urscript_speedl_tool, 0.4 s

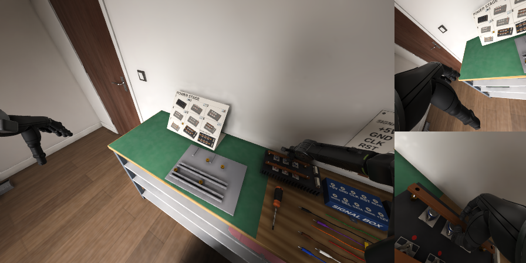R 504 591 457, 1 100 0, 51 0 86, 4, tips 14 27 90, 16 49 92, 5 38 53, -9 36 47, -18 35 43. L -377 257 241, 0 100 0, 13 0 -99, 81, tips 13 10 103, 18 -89 104, 3 -90 105, -11 -90 102, -24 -88 86. Base. Camera 661, 0 65 76, 100 0 0

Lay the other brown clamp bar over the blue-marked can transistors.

speedl(in_tool([-0.001, 0.002, 0.023, 0.00, 0.00, 0.00]), a=5) # right
rq_move(255) # right
set_thumb([0.000, 0.000, 0.000]) # right
set_index([0.000, 0.000, 0.000]) # right
set_middle([0.000, 0.000, 0.000]) # right
set_ring([0.000, 0.000, 0.000]) # right
set_little([0.000, 0.000, 0.000]) # right
speedl(in_tool([0.000, 0.000, 0.000, 0.00, 0.00, 0.00]), a=5) # left
rq_move(0) # left
set_thumb([0.000, 0.000, 0.000]) # left
set_index([0.000, 0.000, 0.000]) # left
set_middle([0.000, 0.000, 0.000]) # left
set_ring([0.000, 0.000, 0.000]) # left
set_little([0.000, 0.000, 0.000]) # left
set_base([0.000, 0.000, 0.000])
